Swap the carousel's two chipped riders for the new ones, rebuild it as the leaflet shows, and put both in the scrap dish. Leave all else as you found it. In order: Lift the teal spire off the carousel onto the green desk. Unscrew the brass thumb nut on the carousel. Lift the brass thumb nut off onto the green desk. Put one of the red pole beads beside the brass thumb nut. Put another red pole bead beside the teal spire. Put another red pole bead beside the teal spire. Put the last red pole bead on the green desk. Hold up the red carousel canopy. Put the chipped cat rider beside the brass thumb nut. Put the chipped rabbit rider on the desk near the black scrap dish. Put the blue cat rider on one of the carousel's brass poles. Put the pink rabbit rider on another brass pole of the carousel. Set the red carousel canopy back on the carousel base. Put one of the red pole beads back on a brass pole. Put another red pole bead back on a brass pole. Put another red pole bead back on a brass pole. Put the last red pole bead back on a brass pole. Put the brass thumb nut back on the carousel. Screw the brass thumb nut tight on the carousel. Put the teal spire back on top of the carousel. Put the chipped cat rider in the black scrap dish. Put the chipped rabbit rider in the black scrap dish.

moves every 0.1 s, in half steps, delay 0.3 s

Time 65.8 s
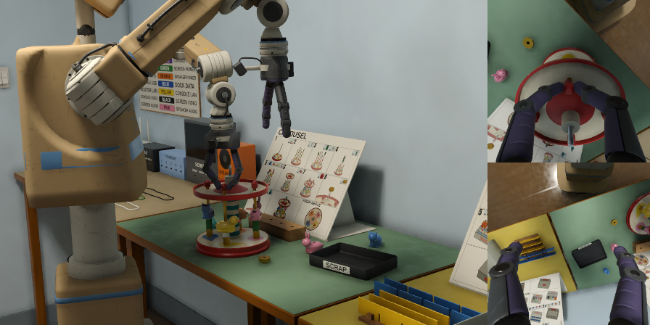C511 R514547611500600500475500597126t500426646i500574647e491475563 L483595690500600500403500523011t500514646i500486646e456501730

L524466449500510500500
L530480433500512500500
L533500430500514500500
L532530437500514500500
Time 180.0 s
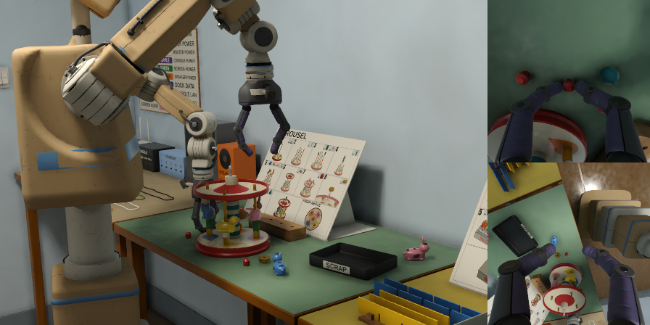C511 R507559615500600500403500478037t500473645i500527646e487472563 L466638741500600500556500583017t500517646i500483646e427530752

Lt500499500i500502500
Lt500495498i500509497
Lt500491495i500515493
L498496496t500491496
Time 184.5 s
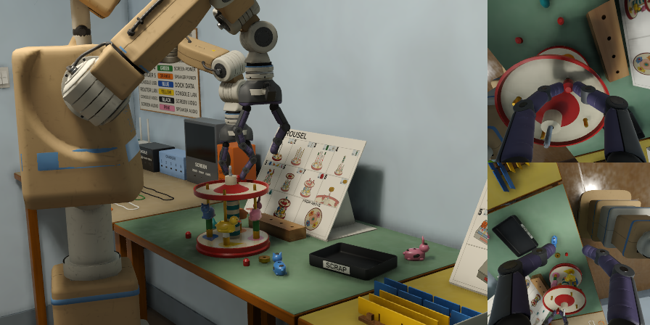C511 R507559615500600500403500478037t500473645i500527646e487472563 L492596722500600500598500520009t500513645i500487645e445503738

L497500497
L497502499
L499504498
L497506497
L497508497
L497510499
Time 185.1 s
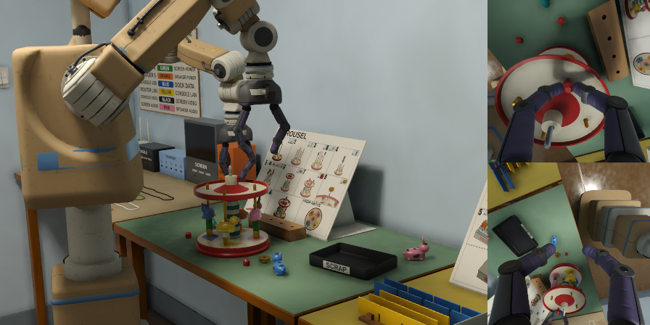C511 R506559615500600500403500478037t500473645i500527646e487472563 L491596722500600500598500520009t500513645i500487645e445503738

L497512499
L496514500
L496514500
L496512500
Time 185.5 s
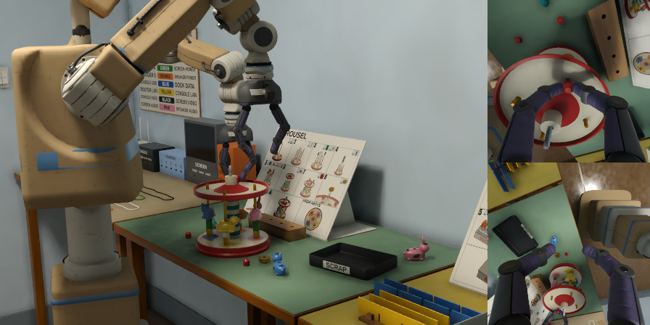C511 R506559615500600500403500478037t500473645i500527646e487472563 L492596721500600500598500520009t500512644i500487645e445503738

L496506500
L496502500
L496500500
hold
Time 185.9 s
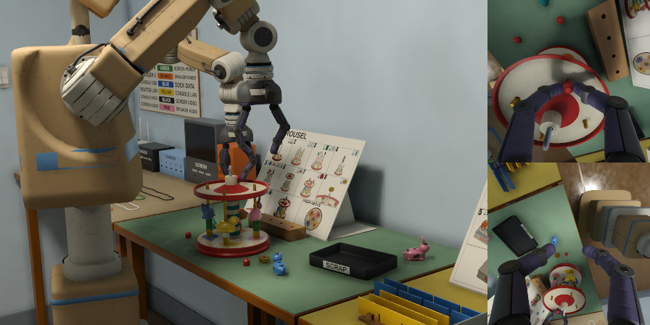C511 R506559615500600500403500478037t500473645i500527646e487472564 L492597721500600500598500520009t500513644i500487645e445504738

hold
hold
L497496499
hold
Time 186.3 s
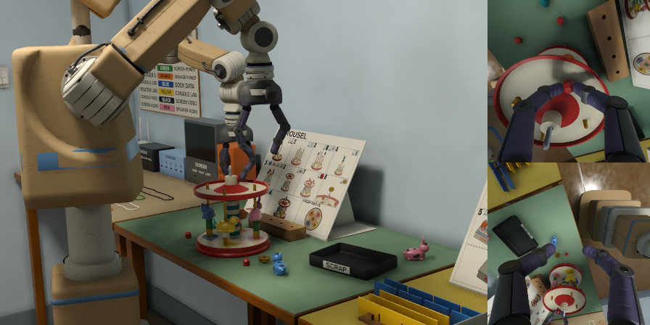C511 R507559615500600500403500478037t500473645i500527646e487472563 L492596722500600500598500520009t500513644i500487645e445503738

L498498496
L498498496
hold
hold
Lt500474485i500538476
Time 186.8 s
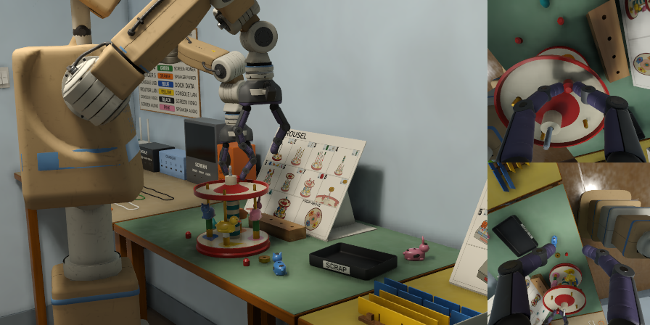C511 R507559615500600500403500478037t500473645i500527646e487472563 L491596722500600500598500520009t500513645i500487645e445503738

Lt500489495i500516493
Lt500501500i500499500
Lt500503500i500498500
Lt500504500i500496500
Lt500507501i500493501
Lt500508501i500492501
Lt500505501i500495501
L497494497
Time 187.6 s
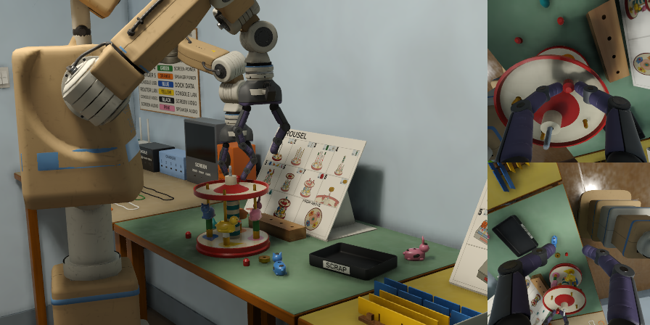C511 R507559615500600500403500478037t500473645i500527646e487472563 L492596722500600500598500520016t500516645i500484645e445503738

L497476497
L497456499
L494454507
L487466521
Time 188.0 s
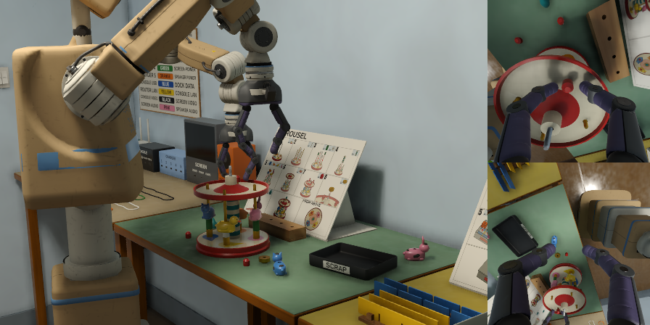C511 R507559615500600500403500478037t500473645i500527646e487472563 L491596722500600500598500520029t500523646i500477646e445502738

L480490550500498500500
L473516574500496500500
L468542585500496500500
L470562580500496500500
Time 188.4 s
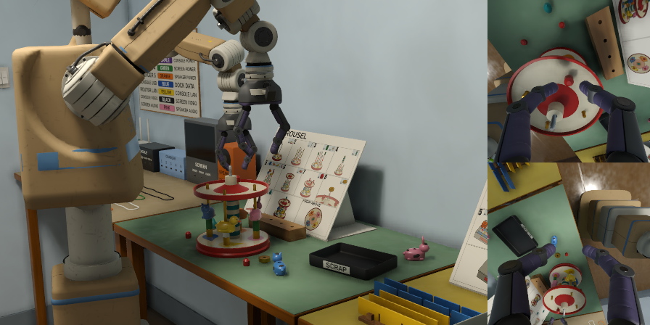C511 R507559615500600500403500478037t500473645i500527646e487472563 L490588724500600500598500520029t500523646i500477646e442499739

L477580555
L486596534502496499500
L493602514502496499500e515574500
L496604502501496497500e516578498
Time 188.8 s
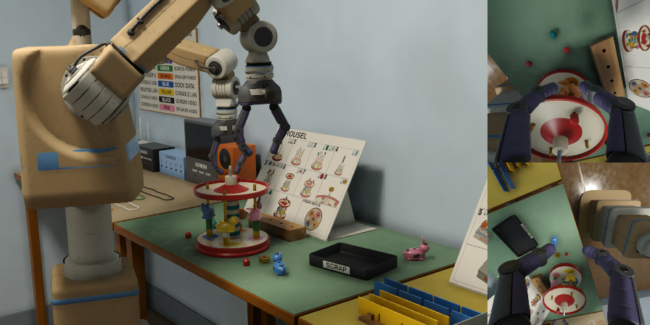C511 R506559615500600500403500478037t500473645i500527646e487472563 L484597741500600499597500523029t500523646i500477646e435505746

L498586496501496497500e516564491
L498560496
L498530496
L498508496
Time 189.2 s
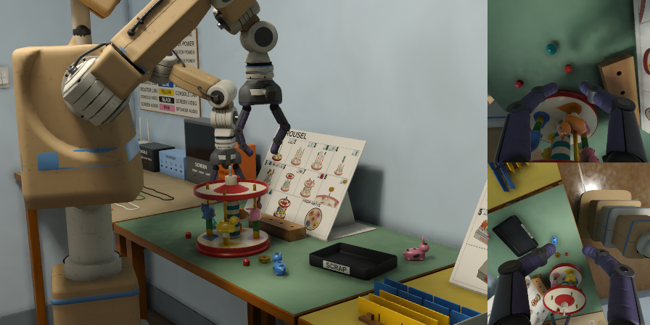C511 R507559615500600500403500478037t500473645i500527646e487472563 L482620747499600500597501526029t500523646i500477646e437520747

hold
hold
L498518496
L498538494500498500500
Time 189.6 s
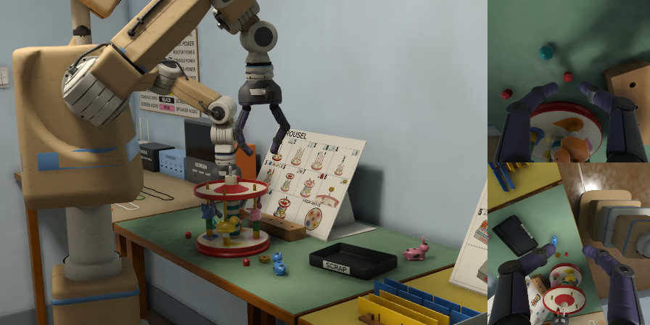C511 R506559615500600500403500478037t500473645i500527646e487472563 L482629747500600500596500527029t500523646i500477646e438525746

L498540496
L498530496
L498514496
hold
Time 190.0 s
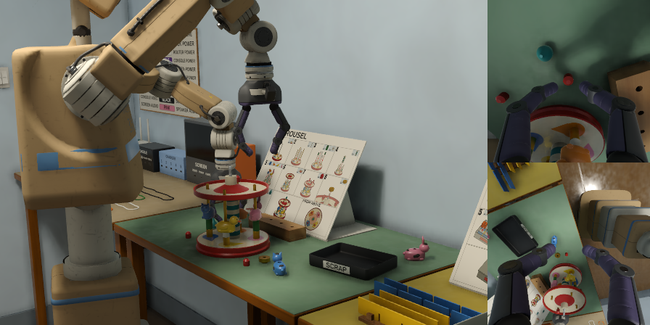C511 R507559615500600500403500478037t500473645i500527646e487472563 L482634746500600500596500528029t500523646i500477646e440530745

L497496499
hold
Lt500495500i500505500
hold
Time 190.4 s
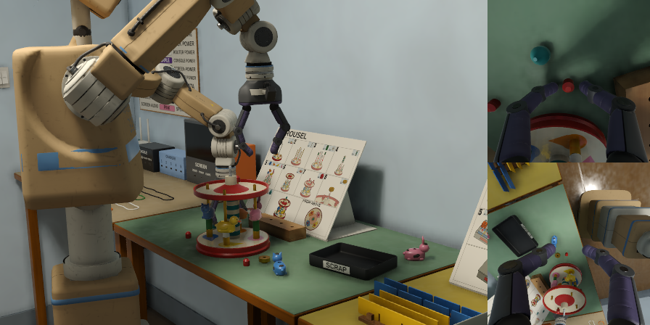C511 R507559615500600500403500478037t500473645i500527646e487472563 L482638746500600500596500528029t500523646i500477646e440532744

Lt500495500i500505500
Lt500495500i500505500
Lt500495500i500505500
Lt500495500i500505500
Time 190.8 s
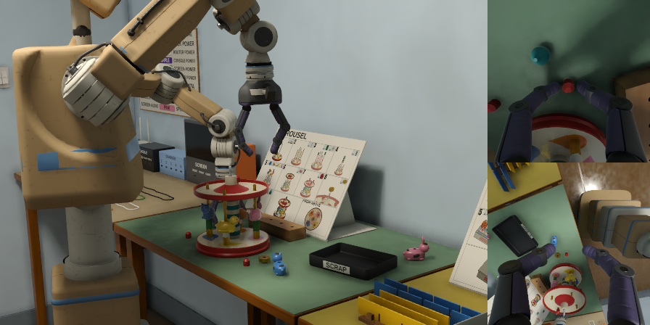C511 R507559615500600500403500478037t500473645i500527646e487472563 L482638746500600500596500528021t500519646i500481647e440531744

Lt500499500i500501500
Lt500496498i500507497
Lt500492496i500513494
Lt500489495i500516493
hold
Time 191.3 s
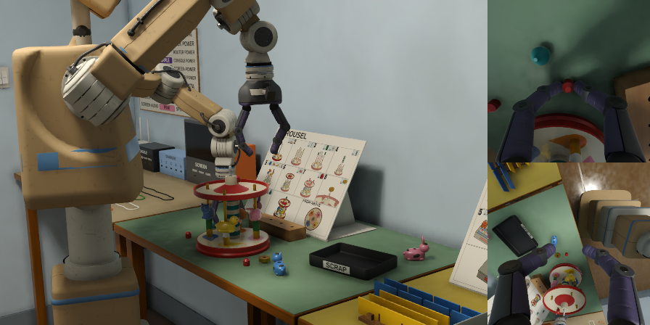C511 R507559615500600500403500478037t500473645i500527646e487472563 L482638746500600500596500528014t500515646i500484647e440531744

hold
L498490496
L498468496500498500500
L498444496500496500500
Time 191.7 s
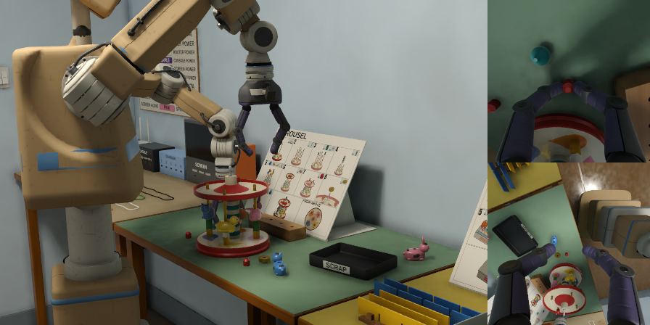C511 R507559615500600500403500478037t500473645i500527646e487472563 L482638746500600500596500528012t500514645i500486646e440531744

L498422496500490500500
L500406494501484502500
L502396488501480502500
L504394483501480502500
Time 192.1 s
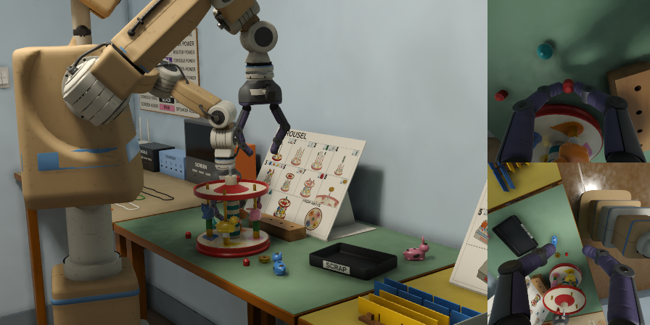C511 R507559615500600500403500478037t500473645i500527646e487472563 L482629746501600500595500530012t500514645i500486646e438528746

L508396477500480500500e500448496
L511398469498478501500e511438485
L517402458499478503500e521434474
L523410445501480502500e530436463
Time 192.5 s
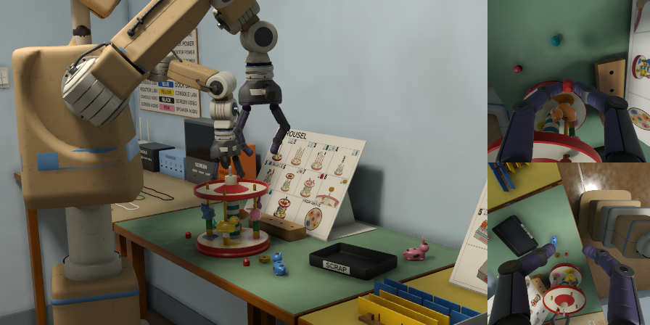C511 R507559615500600500403500478037t500473645i500527646e487472563 L484608744501600501590499543012t500514645i500486646e435517749

L529426429501480502500e539442453
L533442419499480503500e547454446
L536464411499480503500
L539482408500480500500e555486440
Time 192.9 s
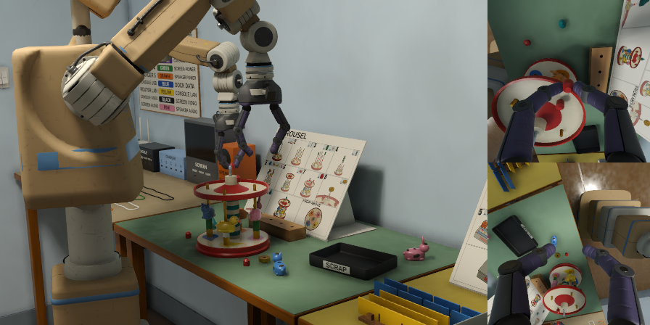C511 R507559615500600500403500478037t500473645i500527646e487472563 L488588734501600501582499557012t500514645i500486646e437503745

L541496407500480500500e555490434
L539508412500482500500e553504435
L528528432499484498500
L516540454497486499500
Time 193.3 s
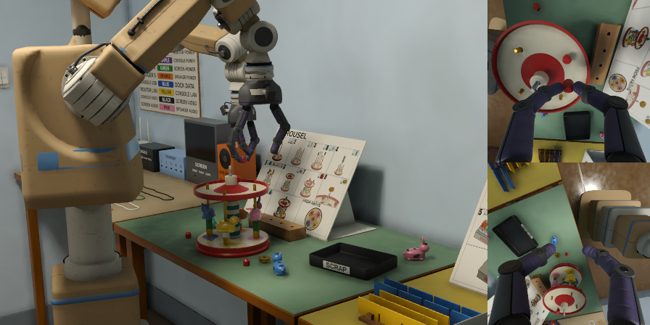C511 R507559615500600500403500478037t500473645i500527646e487472563 L497582715500600501572500569012t500514645i500486646e447495733

L506538478
L500528494499496498500
L497514499
L497502499
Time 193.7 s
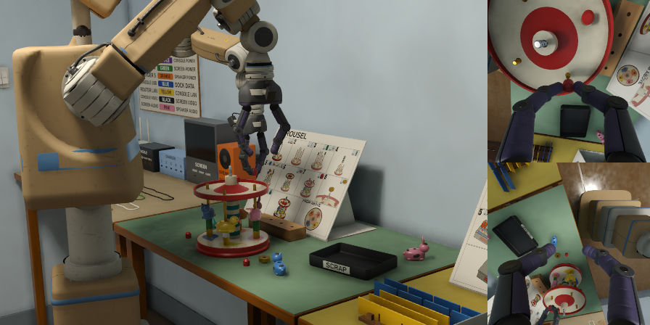C511 R507559615500600500403500478037t500473645i500527646e487472563 L503589702499600500564500577012t500514645i500486646e456499722

hold
hold
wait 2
L496496500
hold
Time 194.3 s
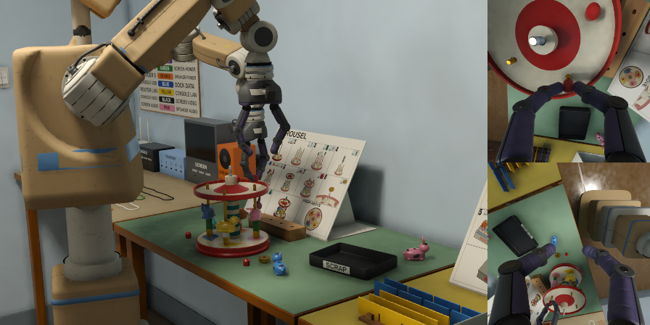C511 R507559615500600500403500478037t500473645i500527646e487472563 L504592702500600500563500578012t500514645i500486646e457501722

hold
L497498499
hold
Lt500487494i500520491
L497500499t500476488i500535480
L497504499t500467479i500546466
L497504499
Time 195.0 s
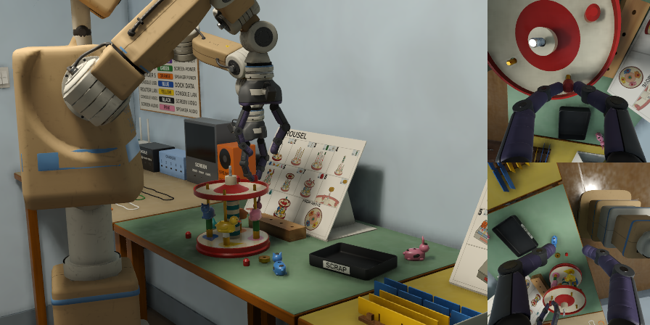C511 R507559615500600500403500478037t500473645i500527646e487472563 L503592702500600500563500578011t500514645i500486646e457501723

L497504499
L497504499i500546466
L497506499
L497508497
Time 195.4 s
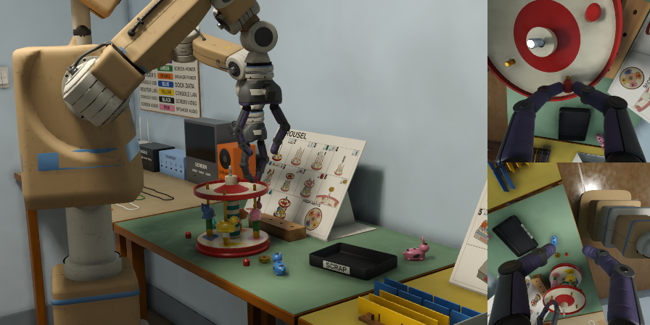C511 R507559615500600500403500478037t500473645i500527646e487472563 L503593702500600500563500578009t500512645i500486646e457502723

L497508497
L497506499
L497506499
hold
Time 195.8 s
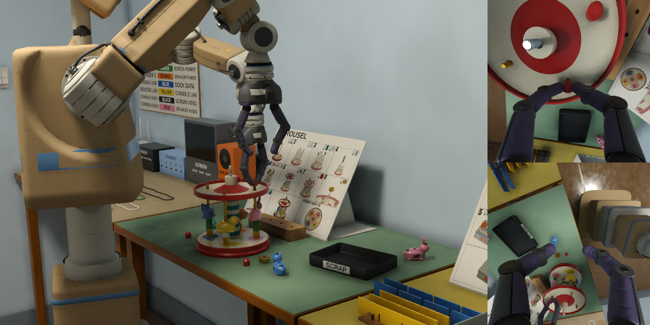C511 R507559615500600500403500478037t500473645i500527646e487472563 L503595702500600500563500578009t500512645i500486646e458504723

L497496499
hold
hold
hold
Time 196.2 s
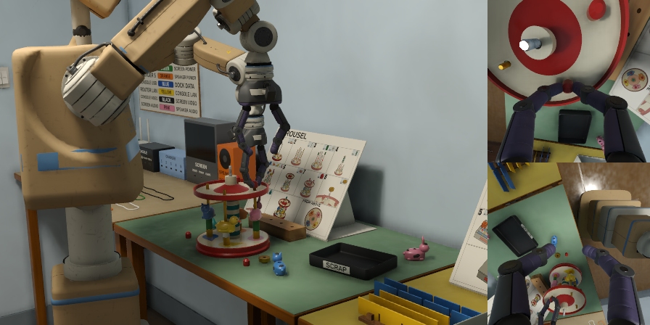C511 R506559615500600500403500478037t500473645i500527646e487472563 L503596702500600500563500578009t500512644i500486646e458504723

L497498497
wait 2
L497500499
L497502499
L497504499
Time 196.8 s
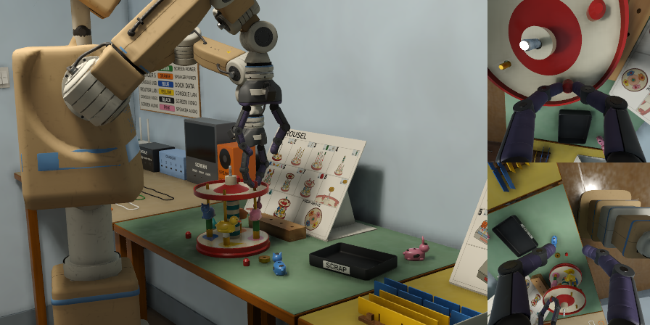C511 R507559615500600500403500478037t500473645i500527646e487472563 L503596702500600500563500578009t500512644i500486646e458504723

L497506499
L497508499
L497510499
L497512499
L496514500t500470481
L496514500
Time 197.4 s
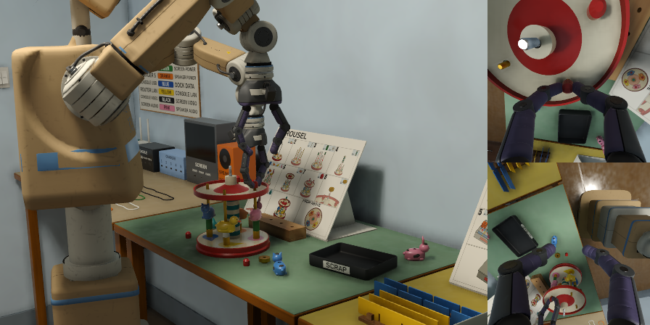C511 R506559615500600500403500478037t500473645i500527646e487472563 L504597702500600500563500578009t500512644i500486646e458505723

hold
L494508500
L494500500
L496498500
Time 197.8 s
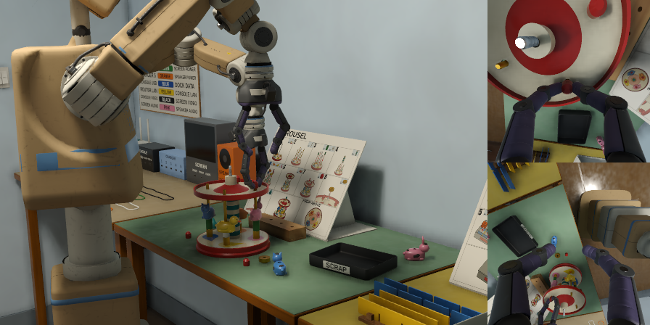C511 R506559615500600500403500478037t500473645i500527646e487472563 L504597702501600500563500578009t500511644i500486646e458505723

Lt500471482i500547464
hold
hold
hold
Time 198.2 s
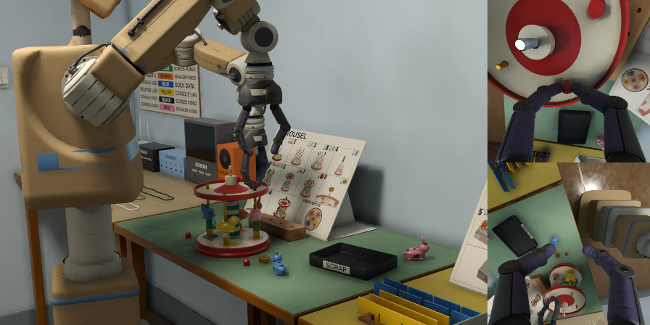C511 R507559615500600500403500478037t500473645i500527646e487472563 L504597702500600500563500578009t500511644i500485646e458505723

hold
Lt500480490i500534480
Lt500495498i500509497
Lt500502500i500499500
Lt500503500i500497500
Lt500507500i500494500
Lt500509501i500493500
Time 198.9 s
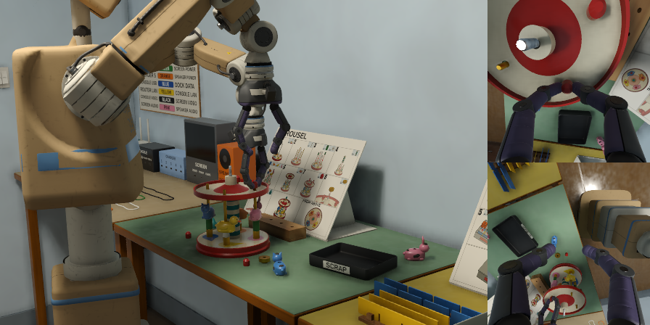C511 R507559615500600500403500478037t500473645i500527646e487472563 L503597702500600500563500578010t500512644i500485646e458505723

Li500495500
Lt500504501
L497490497t500502501
L497470497
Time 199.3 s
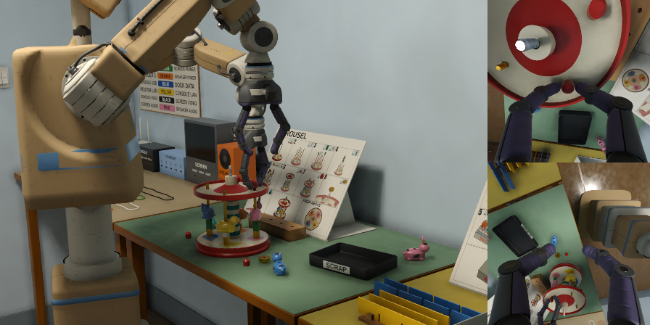C511 R507559615500600500403500478037t500473645i500527646e487472563 L503597702500600500563500578023t500519644i500479646e458505723

L497454497500496500500
L498452494500484500500
L496460486500466500500e501478487
L491472463500442500500e506480478
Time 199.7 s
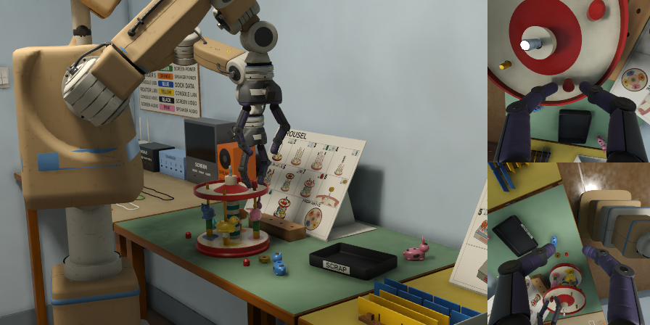C511 R507559615500600500403500478037t500473645i500527646e487472563 L503593702500600500562500578030t500523646i500477646e457502723

L486484441501424502500e512490471
L482498425501410502500e519500464
L482506421500402500500e521502461
L481510419500402500500e521508461
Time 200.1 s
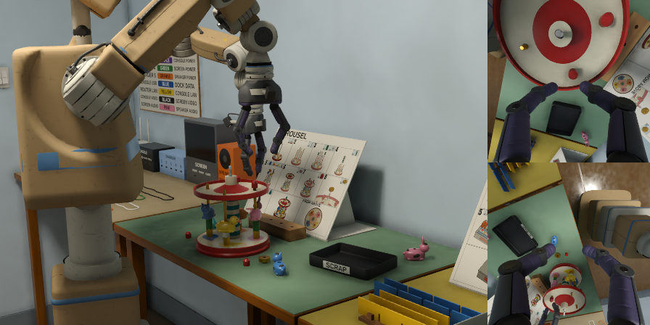C511 R507559615500600500403500478037t500473645i500527646e487472563 L503587698501600500540500591030t500523646i500477646e457498721

L480514422500404500500e521510457
L483518429500406500500e521514457
L484526437499416498500e520526465
L488542455499440498500
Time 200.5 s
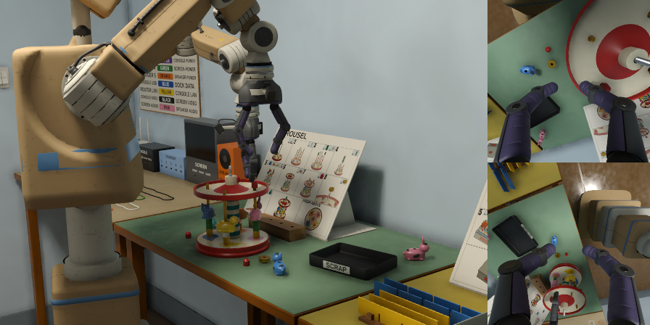C511 R507559615500600500403500478037t500473645i500527646e487472563 L499588681500600501470499595030t500523646i500477646e461498713

L492560475498466501500
L495582487498484501500
L497600493499496498500
L497606497
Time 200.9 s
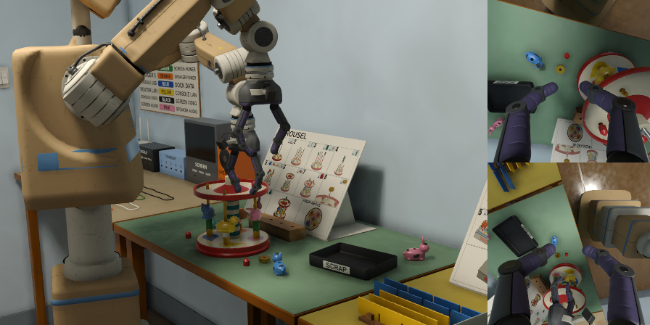C511 R507559614500600500403500478037t500473645i500527646e487472563 L496596667500600501420499560030t500523646i500477646e466506705

L496598502
L496580502
L498550501
L498524501
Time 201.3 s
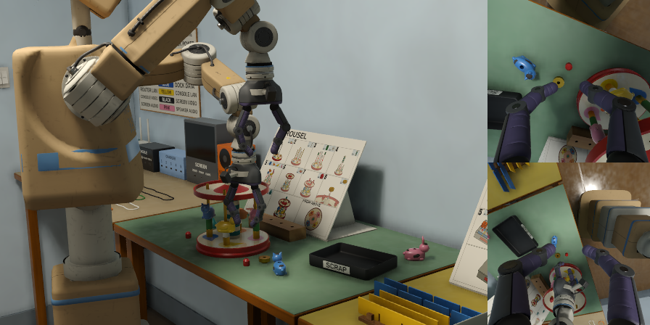C511 R507559615500600500403500478037t500473645i500527646e487472563 L496619666499600500417499556030t500523646i500477646e469523702

hold
L498498501
hold
L496504500
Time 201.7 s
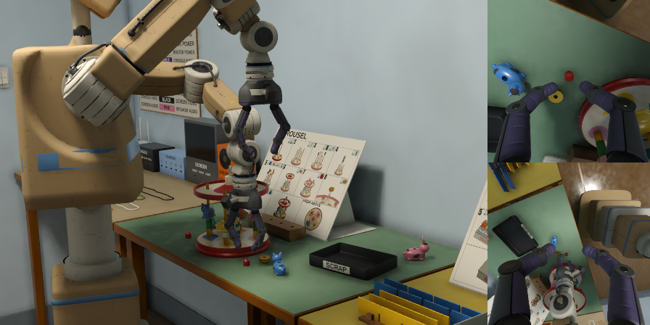C511 R507559615500600500403500478037t500473645i500527646e487472563 L496628666499600500417499556030t500523646i500477646e469528700

L496522500
L496538500
L496538500
L498528501
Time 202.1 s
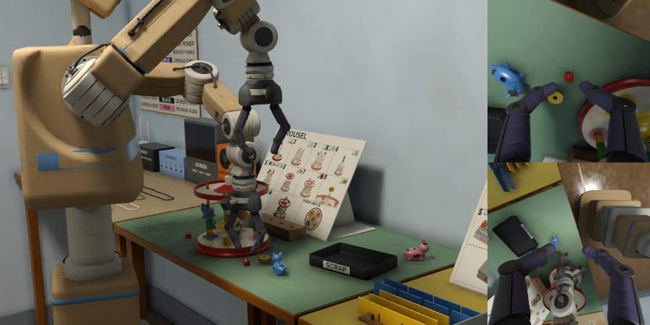C511 R507559615500600500403500478037t500473645i500527646e487472563 L496630666500600500417500556030t500523646i500477646e468528700

L500514500
L497502499
hold
hold
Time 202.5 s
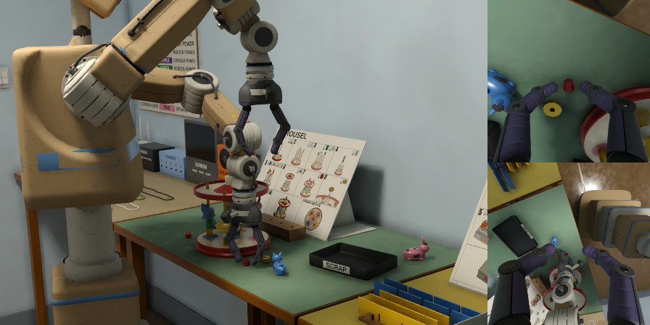C511 R507559615500600500403500478037t500473645i500527646e487472563 L496638666500600500418500557030t500523646i500477646e468535698

hold
Lt500498500i500502500
Lt500496500i500504500
Lt500496500i500504500
Lt500496500i500504500
Lt500496500i500504500
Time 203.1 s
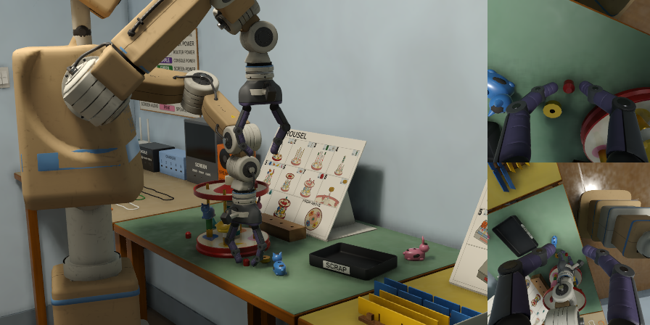C511 R507559615500600500403500478037t500473645i500527646e487472563 L496638666500600500417500556028t500522646i500478646e468535698

Lt500496500i500504500
Lt500496500i500504500
Lt500496500i500504500
Lt500501500i500501500
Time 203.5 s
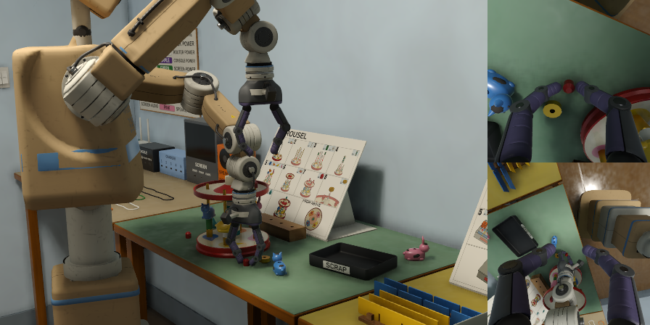C511 R507559615500600500403500478037t500473645i500527646e487472563 L496638666500600500417500556018t500517646i500482646e468535698

Lt500497499i500506498
Lt500492497i500512495
Lt500489495i500516493
Li500514494
Lt500490496i500515494
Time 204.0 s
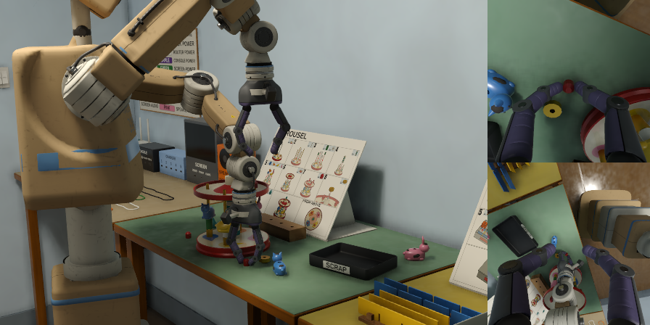C511 R507559615500600500403500478037t500473645i500527646e487472563 L496638666500600500417500556013t500515646i500485646e468535698

L498494501
L498476501
L497454499
L496428500
